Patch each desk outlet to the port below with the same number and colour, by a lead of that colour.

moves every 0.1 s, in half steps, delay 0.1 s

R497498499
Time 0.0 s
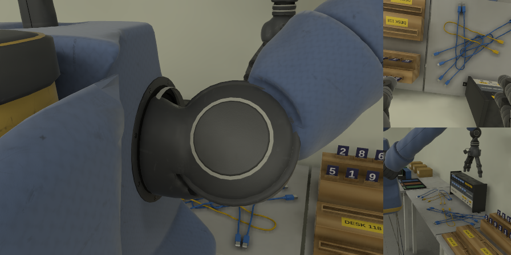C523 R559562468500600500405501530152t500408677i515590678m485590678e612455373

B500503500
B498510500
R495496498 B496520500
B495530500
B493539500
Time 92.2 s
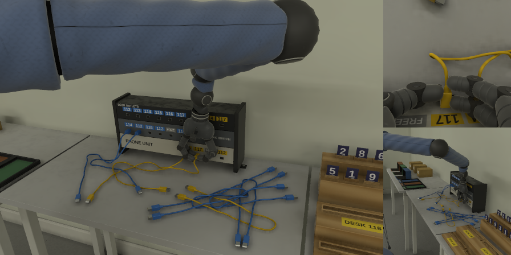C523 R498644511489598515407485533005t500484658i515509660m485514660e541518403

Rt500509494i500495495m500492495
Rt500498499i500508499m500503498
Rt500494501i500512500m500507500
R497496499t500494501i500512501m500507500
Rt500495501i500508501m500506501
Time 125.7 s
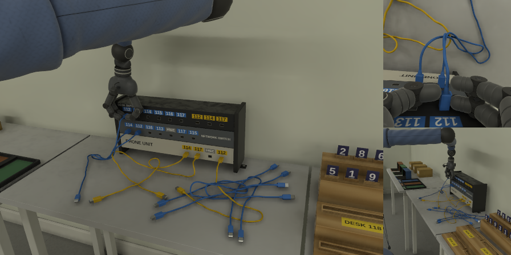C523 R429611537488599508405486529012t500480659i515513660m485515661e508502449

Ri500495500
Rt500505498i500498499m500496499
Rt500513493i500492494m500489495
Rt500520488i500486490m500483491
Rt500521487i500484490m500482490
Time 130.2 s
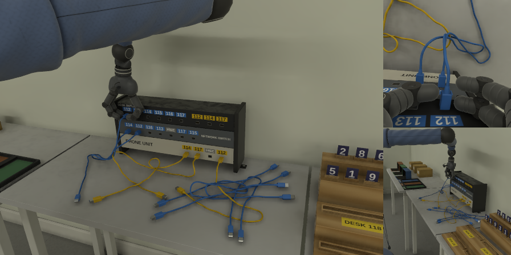C523 R429610537488599508405486529021t500477659i515521660m485521660e508502449

R477440427e518432472
R482450409500492500500t500497500i500503500m500503500e527450463
R492476407499476498500e536478459
R512500406499458498500e541496455
R527516406499444498500e546502448
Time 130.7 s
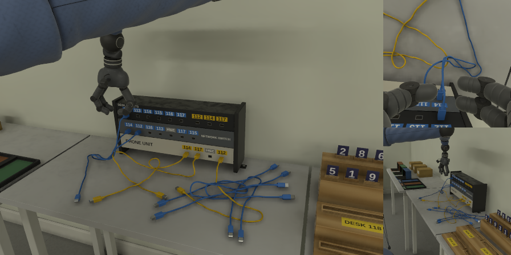C523 R426599518488599508403487522027t500475659i515524660m485524660e514490441

R541524407498436496500e547504445
R547528410498428496500e544506447
R549530414498424496500e540506449
R549530420501422497500e538506448
R550530422503422497500e534508449
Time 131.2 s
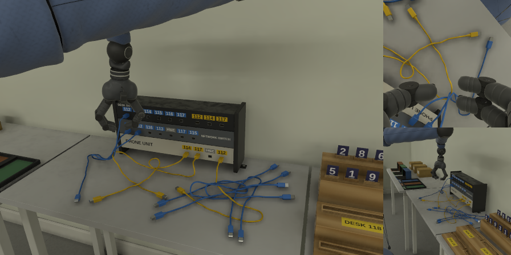C523 R437606495488599501407489464027t500474659i515524660m485524660e526490427

R550530427503420497500e534506449
R551530428501420497500e532506450
R551530428501422497500e531508448
R551530428504420498500e531512444
R552532426504420498500e535514438
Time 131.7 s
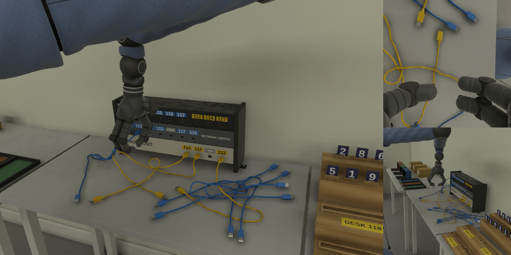C523 R451615475491600496454493412027t500474659i515524660m485524660e535491413

R554534425504422498500e535518433
R555538422503424501500e535522427
R554544425503428501500e534524425
R554550425502432499500
R546558437502442499500
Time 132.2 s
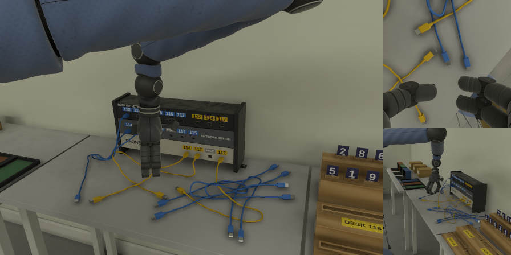C523 R465625456494600495522496403027t500474659i515524660m485524660e544495394

R530564455500456500500
R517562475500472500500e512556474
R506556489e509556485
R500538496502498499500
R497516499
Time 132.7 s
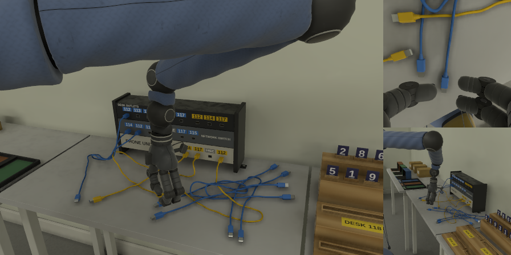C523 R473642445496600493554497416027t500474659i515524660m485524660e548507386

hold
hold
hold
R494518496500498500500
R493538494500496500500
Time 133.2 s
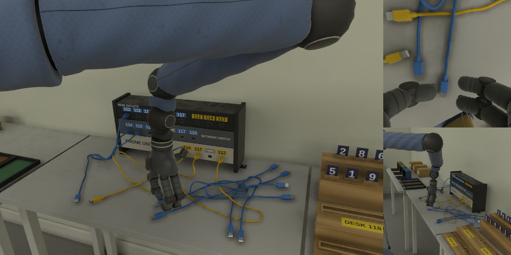C523 R473644445496600494554497416027t500474659i515524660m485524660e548509386

R493542494500496500500
R498532496500498500500
R502518490500496500500
R504508485500492500500
R506504484500492500500
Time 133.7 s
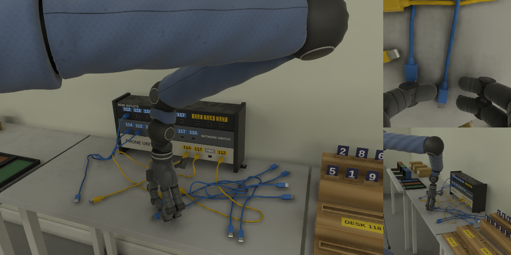C523 R473653444496600493557497418027t500474659i515524660m485524660e547514388

R506508489500492500500
R505512491500492500500
R503512492500492500500e503516488
R502506495e503514488
hold
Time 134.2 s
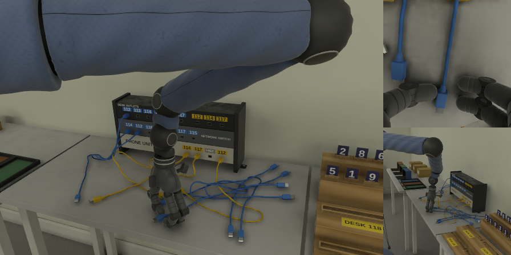C523 R475656441496600493563497423027t500474658i515524660m485524660e548516385

hold
hold
hold
Rt500505501i500497501m500496500
Rt500506501i500496501m500495500
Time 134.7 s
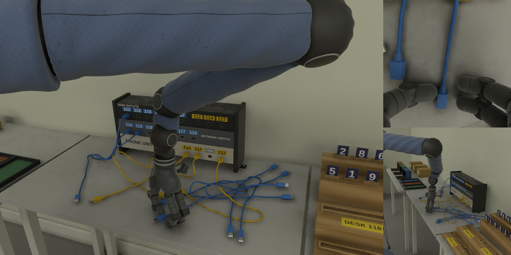C523 R475656441496600493564497423027t500475658i515523659m485524660e548516385

Rm500495500
Rt500503501i500496501m500495500
Ri500496501m500495500
Rt500502501i500496501m500495500
Rt500503500i500496501m500495500
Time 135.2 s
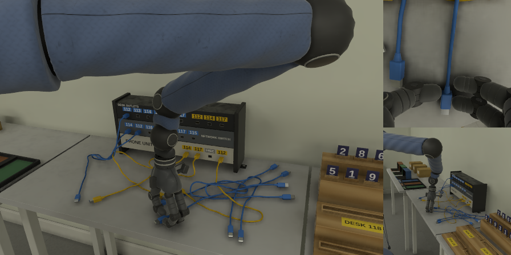C523 R475656441496600493564497423014t500481658i515517659m485517660e548516385

Rt500498500i500496501m500500499
Ri500496501
Ri500496501
Ri500496501
Ri500496501
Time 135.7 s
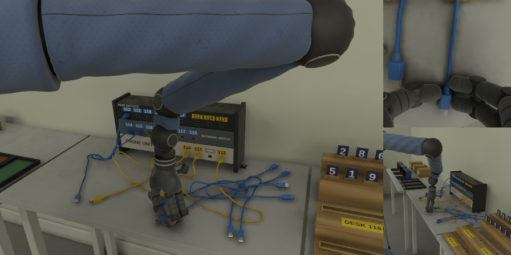C523 R475656441496600493564497423011t500480658i515511659m485516660e548516384

R496500500500500500500i500496501
hold
Ri500496501
Ri500496501
Ri500496501
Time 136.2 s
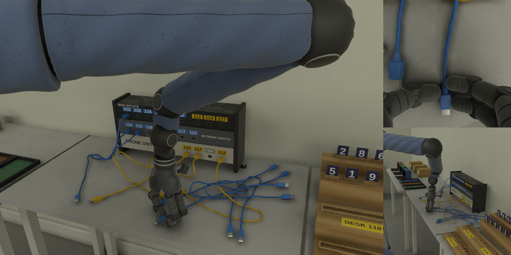C523 R475656441496600493564497423010t500480658i515507659m485516660e548516385

Rt500505499i500499499m500497499
Rt500513495i500493496m500491496
Rt500521489i500487491m500484492
Rt500521487i500484490m500483490
Rm500482491
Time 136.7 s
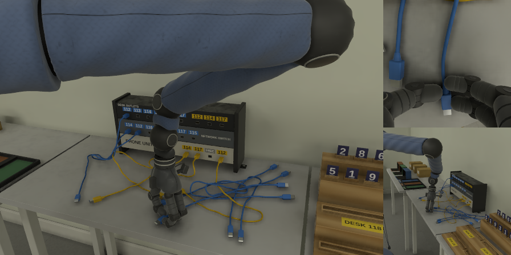C523 R475656441496600493564497423006t500482658i515505659m485516659e548516385

Rt500521487
R499490498
R497478499i500484491
R497464503t500520488i500485491
R499454507t500517490i500487493m500485493
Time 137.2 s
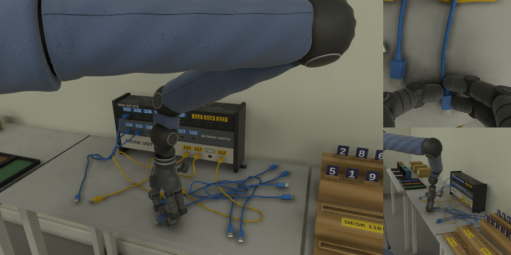C523 R475654441496600493564497423004t500483658i515504659m485515660e548515384

R500452515t500516491i500488493m500486493
R500458520
R500474513
hold
hold
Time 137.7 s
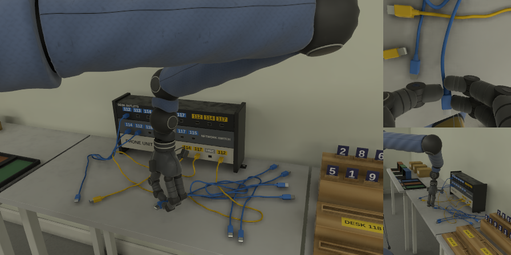C523 R475644444496600493564497423004t500483659i515505659m485515660e548511383

hold
R496480506500514500500
R494464516500532500500
R493464534500548500500t500517490i500487493m500485493
R491476548500560500500t500519488i500485491m500483491e495488518
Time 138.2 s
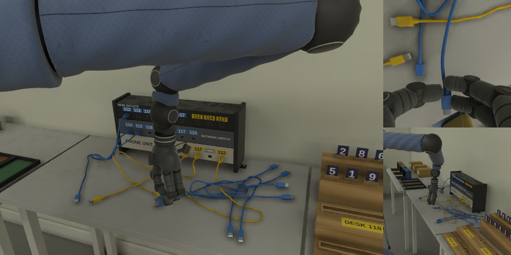C523 R475640447495600494551497414004t500483659i515505659m485515660e549510383

R492488554497568499500t500521487i500484490m500481490
R491494553497570499500t500522486i500483489
R492498550500572500500
R492496550502574499500m500480489e497510512
R493496547502574499500e494510516
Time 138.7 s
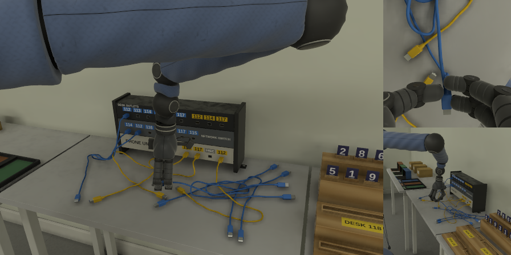C523 R474638460492600496497496400004t500484659i515504660m485515660e547510389

R491496548500574500500
R493496547501574502500
R493500543501574502500
R496496544502574499500e495506518
R494496545502574499500e492504521
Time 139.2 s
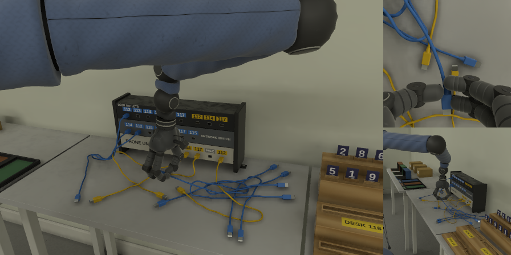C523 R472638474491600503430495429004t500484659i515504660m485515660e545513394

R496494548500574500500e492508521
R500492548501574502500e491506524
R501486546500574500500
R504476547502574499500
R508468547502572499500
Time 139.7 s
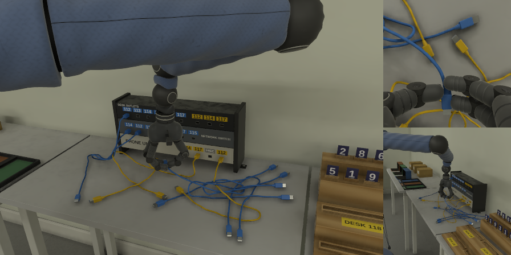C523 R473637485494600507402495482004t500484659i515504660m485515660e542513401

R511464548502570499500
R513462547500560500500e491490524
R514468544500544500500e490486522
R518476553502524499500t500521487i500484490m500481490
R522484562t500518489i500486492m500484492
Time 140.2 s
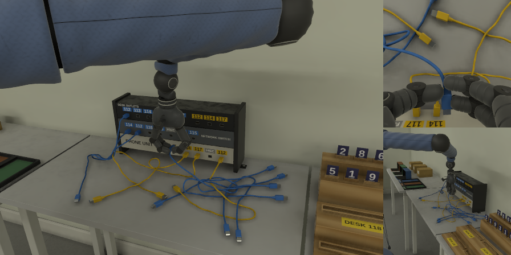C523 R477628499499599510409495540004t500484659i515504660m485515660e539511407

R521490556500502500500t500516490i500487492m500485492
R514496540i500487492
R505500520t500518489i500486492m500484492
Rt500517490i500487492m500485492
hold
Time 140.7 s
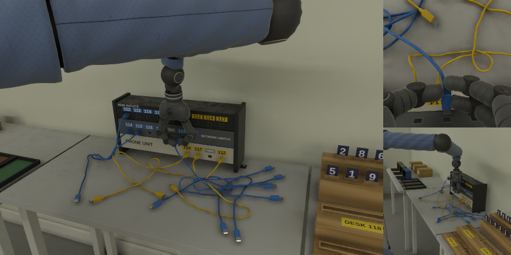C523 R481627510499600510409495542004t500483659i515504660m485515661e536511413

hold
hold
hold
R502498504501500497500
R503500507502500495500
R502500508
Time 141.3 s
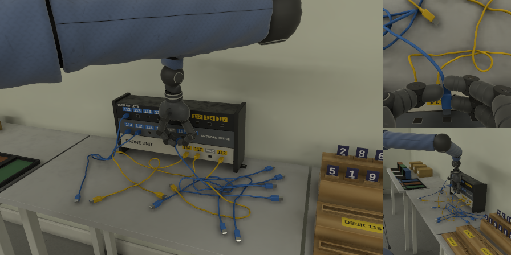C523 R481627511500599510409495542004t500483659i515504660m485515661e536511414

R499498507
R499496507
R500496504
R500496504
R500496504
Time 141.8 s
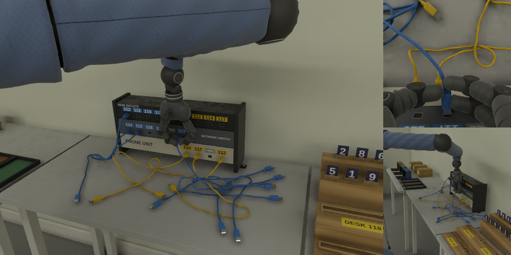C523 R482628513501599511409496542004t500483659i515504660m485515661e535511415

R500496504
R500496504
R501496506t500518489i500486491m500484492
R502498508500498500500t500520487i500485490m500482490
R502498508t500521486i500483489m500481490
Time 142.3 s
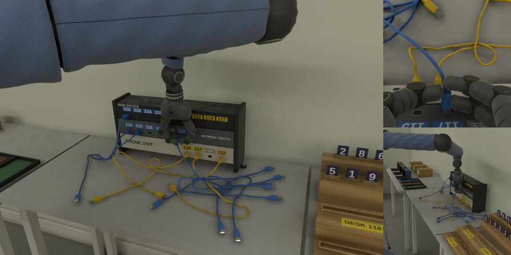C523 R483628514501599511409496542004t500483659i515504660m485515661e535511416

Rt500522485i500482488m500480489e498496501
R499496503
hold
hold
R501496506500498500500
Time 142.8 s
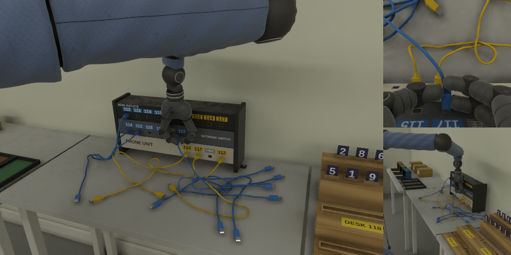C523 R483628515501599511409496541004t500483659i515504660m485515661e535511416

R502496510500496500500
R503496512500496500500
R505496515500496500500
R506496517
R507496521
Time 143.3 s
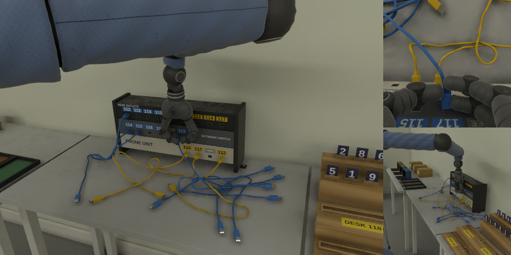C523 R483628515500599511407496537004t500483659i515504660m485515660e534511417

R506496523
R508496527
R510496526
R511496528
hold
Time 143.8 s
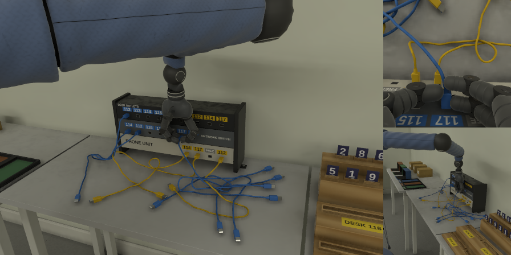C523 R483628516501599511407496538004t500483659i515505660m485515660e534511418

hold
hold
hold
hold
hold
hold
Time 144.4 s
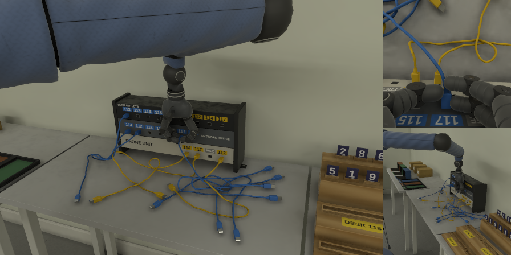C523 R483628516501599511407496538004t500483659i515505660m485515660e534511418

R506498513
R500498500e504494494
R498498496
R498498496
hold
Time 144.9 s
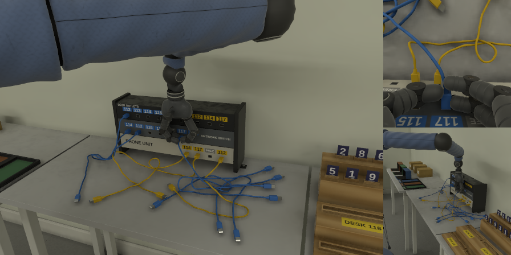C523 R483628516501599511407496538004t500483659i515504660m485515660e534510417

hold
hold
hold
hold
Rt500521486i500484490m500481490
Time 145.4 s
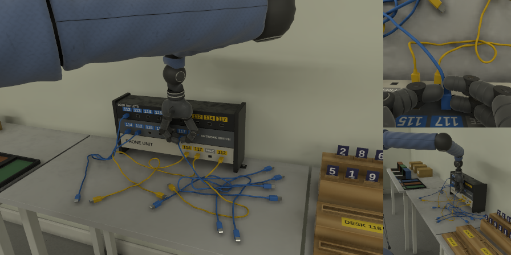C523 R483628516500599511407496538004t500483659i515504660m485515660e534510417

Rt500514491i500493494m500489493
R499498498t500502498i500508499m500500498
Rt500494500i500515500m500506499
Rt500493501i500516501m500506500
Rt500493501i500513501m500505500
Rt500498500i500505500m500502500
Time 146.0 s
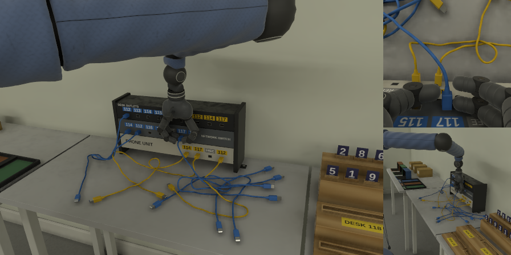C523 R484628516500599511407496538019t500478659i515519660m485520660e534510417

hold
Ri500499500
Ri500499500
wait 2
R496490495
R492470482
R487450462t500498500i500502500m500502500
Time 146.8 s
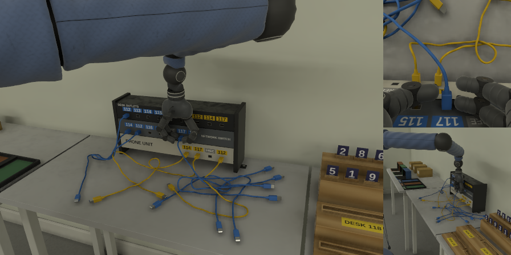C523 R483627515500599511407496538022t500477659i515521660m485522660e534510417

R482442431
R493448408t500497500i500503500m500502500e535480431
R532466402500506500500e541488411
R571484406498512501500t500499500i500501500m500501500e547498391
R600490417498516501500e542504386
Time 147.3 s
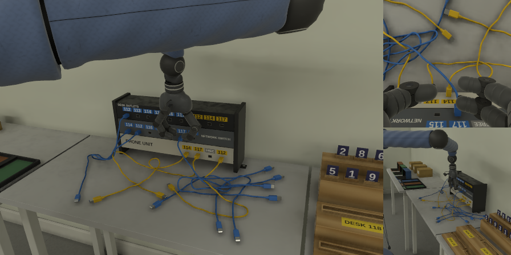C523 R486615495501599512409496540027t500474659i515524660m485524660e542505401

R611486429498518501500e534504392
R614480437497520499500e529502396
R616476440497522499500e522500404
R616476445497522499500
R618480450497524499500
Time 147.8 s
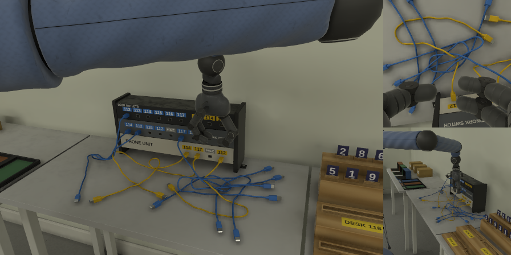C523 R516612478502599511417496556028t500474659i515524660m485524660e551504372

R623484461497524499500
R625494480497524499500e506502460
R620512511497524499500e501502502
R605528546499524498500e495502546
R577544581499522498500
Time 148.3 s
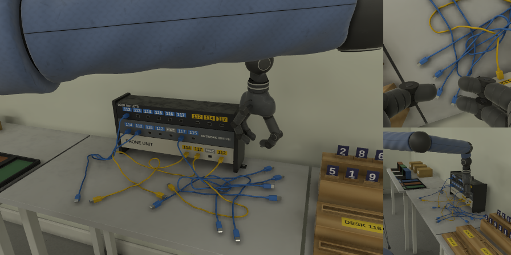C523 R549612473503600508431496573028t500474659i515524660m485524660e553506359

R550554600499520498500
R532566608501520497500
R524574599501518497500
R516584574501514497500
R509586549501510497500e473544572
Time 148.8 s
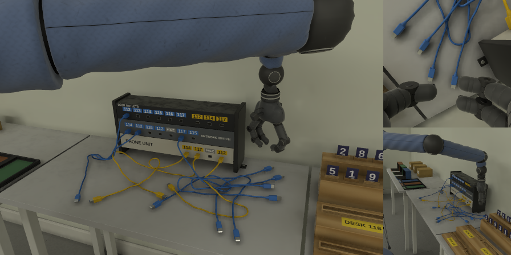C523 R562629498503600506445497584028t500474659i515524660m485524660e548511386

R502574523e482536548
R495550509
R494526501
hold
R496496500
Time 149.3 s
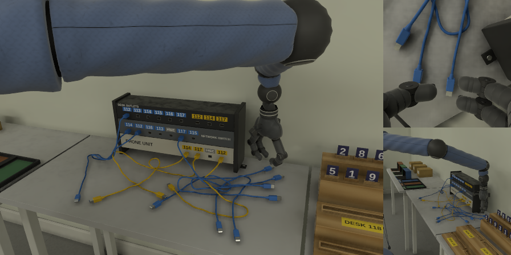C523 R563643503504600506448497585028t500474659i515524660m485524660e544518396

hold
hold
R495516504
R495536509
R496550511501500497500
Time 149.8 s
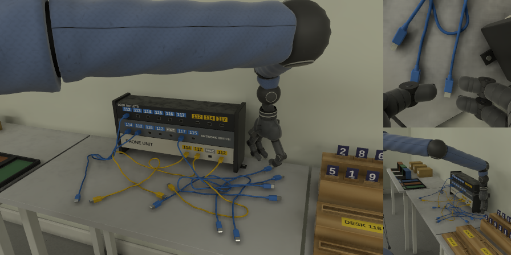C523 R562644503504600506448497585028t500474659i515524660m485524660e544519397

R497548508
R496538502
R497522499
R497508497
hold
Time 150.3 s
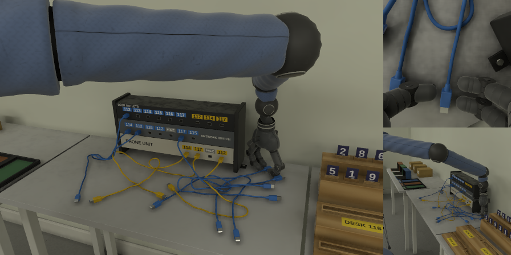C523 R562656505505600507448497585027t500475658i515524659m485524660e542525400

hold
R497504497
R494504496t500504501i500497501m500496500
Ri500496501m500495500
Rt500504501
Rt500503501i500497501m500495500
Ri500497501m500495500
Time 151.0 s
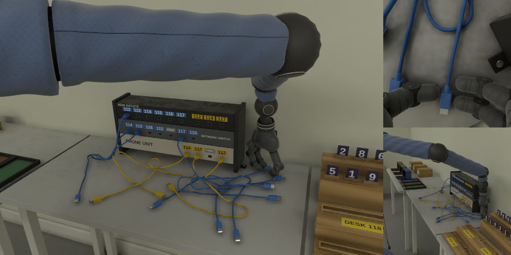C523 R562656505505600507448497585019t500479658i515520659m485520660e542525400

Rt500502501i500497501m500495500
Rt500502501i500497501m500495500
Rt500503501i500497501m500495500
Rt500498501i500497502m500501500
Ri500497502m500501500
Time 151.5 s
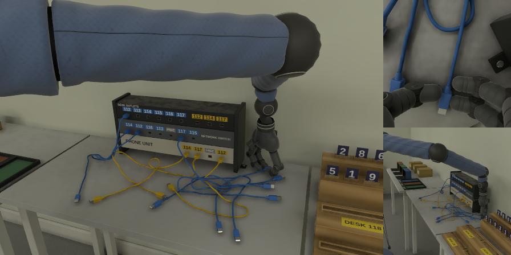C523 R562656505505600507448497585011t500482658i515516659m485514661e542525400

Ri500497501
Ri500496501
hold
Ri500497501
Ri500497501
